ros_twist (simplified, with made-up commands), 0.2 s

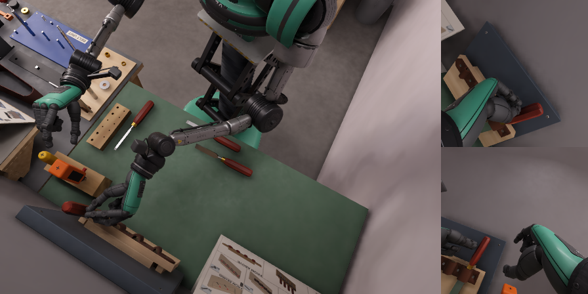R 640 11 1144, 65 61 -45, 48 13 87, 37, tips 15 12 124, 15 82 125, 6 44 74, -10 40 66, -21 39 60. L 698 181 1104, 89 -44 -11, -43 -90 11, 0, tips 15 -40 124, 23 -51 126, 6 -53 125, -10 -40 65, -22 -39 58. Base. Camera 545 414 1732, -26 -21 -94, -70 71 4

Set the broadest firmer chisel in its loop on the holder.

right_twist: {linear: {x: 0.000, y: 0.000, z: 0.000}, angular: {x: 0.00, y: 0.00, z: 0.00}}
right_gripper: {position: 0.036}
right_thumb: {thumb_x: 0.000, thumb_y: 0.000, thumb_z: 0.000}
right_index: {index_x: 0.000, index_y: 0.000, index_z: 0.000}
right_middle: {middle_x: 0.000, middle_y: 0.000, middle_z: 0.000}
right_ring: {ring_x: 0.000, ring_y: 0.000, ring_z: 0.000}
right_little: {little_x: 0.000, little_y: 0.000, little_z: 0.000}
left_twist: {linear: {x: -0.028, y: -0.023, z: 0.008}, angular: {x: 0.33, y: 0.20, z: 0.49}}
left_gripper: {position: 0.046}
left_thumb: {thumb_x: 0.000, thumb_y: 0.093, thumb_z: 0.004}
left_index: {index_x: 0.000, index_y: -0.088, index_z: 0.002}
left_middle: {middle_x: 0.001, middle_y: -0.077, middle_z: 0.003}
left_ring: {ring_x: -0.003, ring_y: 0.000, ring_z: 0.005}
left_little: {little_x: 0.005, little_y: 0.000, little_z: 0.004}
cmd_vel: {linear: {x: 0.000, y: 0.000}, angular: {z: 0.00}}
